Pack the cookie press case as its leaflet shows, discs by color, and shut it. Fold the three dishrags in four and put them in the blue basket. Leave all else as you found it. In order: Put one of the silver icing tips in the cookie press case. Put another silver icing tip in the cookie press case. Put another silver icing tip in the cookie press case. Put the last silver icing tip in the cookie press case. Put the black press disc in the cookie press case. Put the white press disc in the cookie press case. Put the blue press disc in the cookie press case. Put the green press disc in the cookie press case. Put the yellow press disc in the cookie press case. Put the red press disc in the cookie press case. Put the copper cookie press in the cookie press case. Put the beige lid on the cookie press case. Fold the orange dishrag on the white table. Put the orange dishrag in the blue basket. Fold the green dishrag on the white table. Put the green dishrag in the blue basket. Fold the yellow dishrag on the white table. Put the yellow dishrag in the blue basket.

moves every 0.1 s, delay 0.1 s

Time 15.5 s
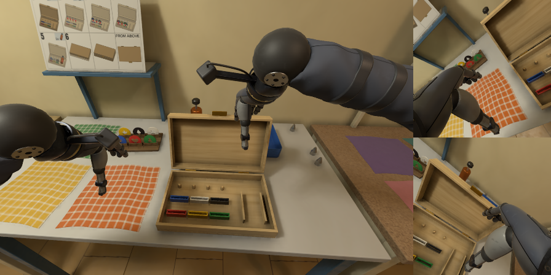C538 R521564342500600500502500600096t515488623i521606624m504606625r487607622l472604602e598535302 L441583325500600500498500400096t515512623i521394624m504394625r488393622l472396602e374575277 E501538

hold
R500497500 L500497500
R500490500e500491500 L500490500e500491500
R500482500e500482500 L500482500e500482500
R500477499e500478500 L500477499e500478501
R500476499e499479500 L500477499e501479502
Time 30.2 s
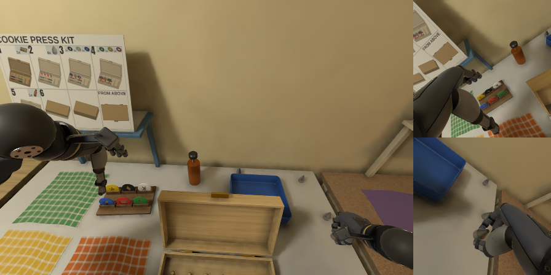C538 R600650312501600500514500599008t515531624i515564625m506545562r490543556l478542551e638557234 L441583325500600500498500400096t515512623i521394624m504394625r488393622l472396602e374575277 E501538

R474503477500484501500
R474503478500484500500
R475504480499484500500
R476503482500485501500
R475502484500485501500
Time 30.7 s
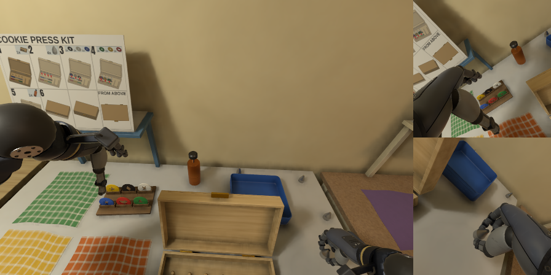C538 R586652300500600500484500599008t515531624i515564625m506545562r490543556l478542551e638556231 L441583325500600500498500400096t515512623i521394624m504394625r488393622l472396602e374575277 E501538

R472502485500487500500
R466503485500492500500
R460502487
R457501491
R455501494e494528536
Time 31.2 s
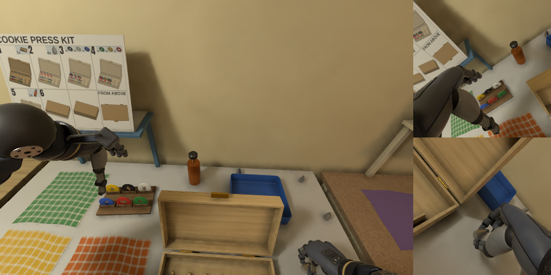C538 R569653294500600500471500596008t515531624i515564625m506545562r490543556l478542551e638561236 L441583325500600500498500400096t515512623i521394624m504394625r488393622l472396602e374575277 E501538

R455501497e489532541
R456500500
R456501499499501500500
R455501500
R455501501500502500500 L499500500
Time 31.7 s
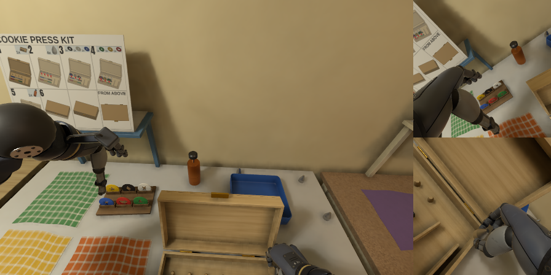C538 R542653292500600500472500596008t515531624i515564625m506545562r490543556l478542551e627583262 L441583325500600500498500400096t515512623i521394624m504394625r488393622l472396602e374575277 E501538

R455501500500503500500e461539539
R455500501500503500500e457536537
R455500502500502499500e454533532 L500500500
R455501501500502499500e452531526
R456501501501502500500e451527522
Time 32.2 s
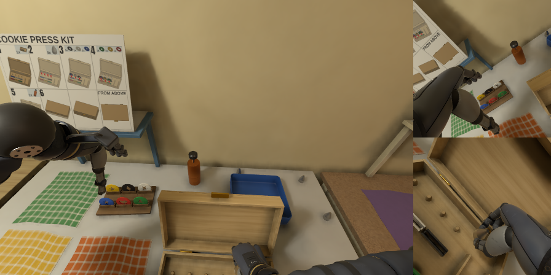C538 R517654293500600500477500597008t515531624i515564625m506545562r490543556l478542551e603603280 L441583325500600500498500400096t515512623i521394624m504394625r488393622l472396602e374575277 E501538

R456501501501502500500e451524518
R456500501500502500500e450521514
R455500501500502500500e450517511
R455501501500502500500e451514508
R456501501500503500500e452512505
